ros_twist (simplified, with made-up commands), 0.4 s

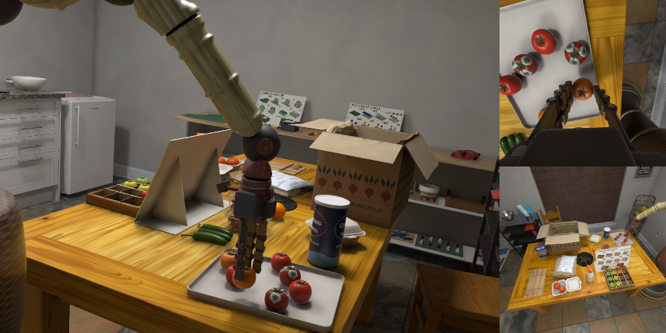R 523 -398 867, -1 0 -100, -98 -22 1, 45. Base. Camera -202 -967 1302, 76 62 -22, 65 -76 11

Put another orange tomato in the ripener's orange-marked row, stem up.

twist: {linear: {x: 0.001, y: 0.145, z: 0.123}, angular: {x: -0.01, y: 0.01, z: 0.02}}
gripper: {position: 0.043}
cmd_vel: {linear: {x: 0.000, y: 0.000}, angular: {z: 0.000}}
